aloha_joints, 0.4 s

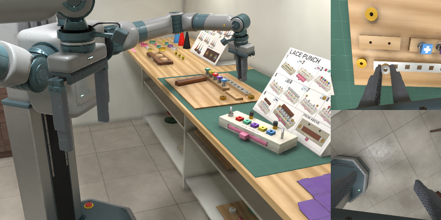R joints -1 116 20 119 -58 92 -145, 400 -450 1072, 0 0 -100, 0 -100 0, 128. L joints 99 75 -94 95 -96 91 -111, 568 594 894, 10 12 -99, -76 65 0, 18. Torso joints 587. Base. Camera 774 -987 1382, -32 86 -39, 94 35 0
[1.730, 1.305, -1.641, 1.651, -1.676, 1.594, -1.938, 0.14, -0.024, 2.031, 0.355, 2.075, -1.013, 1.609, -2.537, 1.00, 0.587, 0.000, 0.000, 0.000]

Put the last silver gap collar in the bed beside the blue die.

[1.758, 1.127, -1.665, 1.715, -1.638, 1.612, -1.699, 0.00, -0.021, 2.033, 0.357, 2.072, -1.009, 1.612, -2.539, 1.00, 0.585, 0.000, 0.000, 0.000]
